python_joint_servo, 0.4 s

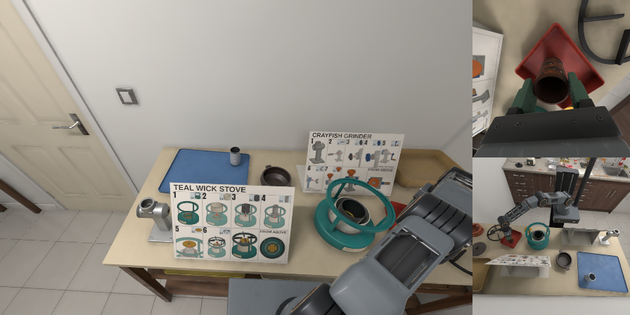R joints 55 65 45 0 61 0, 437 -542 119, 10 -14 -99, -82 -57 0, 55. Torso joints 578. Base. Head 2 43. Camera 23 169 751, 73 3 -68, 4 -100 0
arm.servo_j([0.962, 1.130, 0.782, -0.005, 1.056, 0.002])
arm.gripper.move(0.055)
torso.move(0.578)
base.move(0.000, 0.000, 0.000)
head.move(0.036, 0.750)

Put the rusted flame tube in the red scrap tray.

arm.servo_j([0.962, 1.155, 0.782, -0.005, 1.031, 0.002])
arm.gripper.move(0.074)
